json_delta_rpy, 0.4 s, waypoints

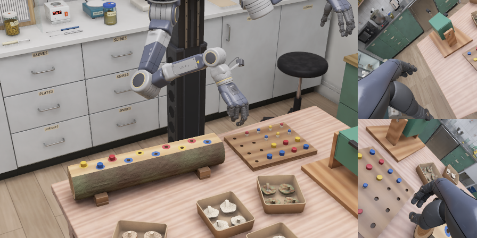R 529 -150 1001, 0 0 -100, 99 17 -1, 16, tips 15 31 125, 24 62 125, 7 62 125, -10 40 66, -22 39 60. L 458 319 1237, 0 0 -100, -100 0 0, 96, tips 15 12 123, 21 -106 124, 4 -106 125, -13 -107 122, -28 -104 102. Base. Camera 1801 -1053 1915, -76 40 -51, 47 88 -1

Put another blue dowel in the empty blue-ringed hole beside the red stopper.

{"right": {"position": {"x": 2.3, "y": 125.9, "z": -50.7}, "rotation": {"roll": 0.2, "pitch": -0.4, "yaw": 7.2}, "thumb": {"thumb_x": 0.1, "thumb_y": 0.1, "thumb_z": 0.0}, "index": {"index_x": 0.5, "index_y": 0.4, "index_z": 0.5}, "middle": {"middle_x": -0.2, "middle_y": -0.8, "middle_z": -0.5}, "ring": {"ring_x": -0.2, "ring_y": 0.8, "ring_z": -0.6}, "little": {"little_x": 0.7, "little_y": 0.4, "little_z": 0.2}}, "left": {"position": {"x": 0.1, "y": 0.7, "z": -0.1}}}
